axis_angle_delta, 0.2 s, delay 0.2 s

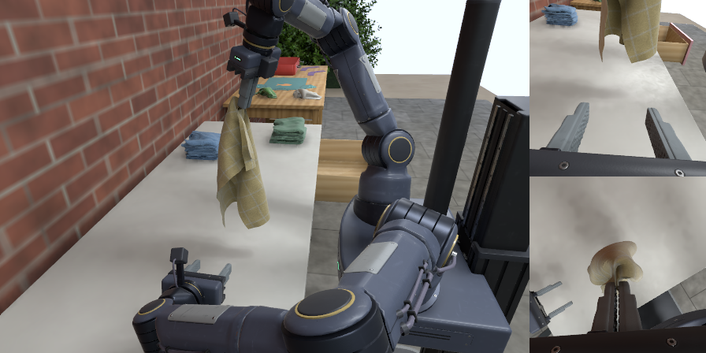R 407 9 1260, 31 -15 -94, -43 -90 0, 2. L 451 194 944, -1 -95 -31, -100 1 0, 60. Base. Camera 214 729 1457, 19 -87 -46, -98 -19 -3

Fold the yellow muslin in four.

right position: 0.0 0.0 0.0; gripper: 0.3
left position: 1.3 -3.6 0.2; rotation: -0.50 0.25 0.83 0.2; gripper: 5.2
base: 0.0 0.0 0.0
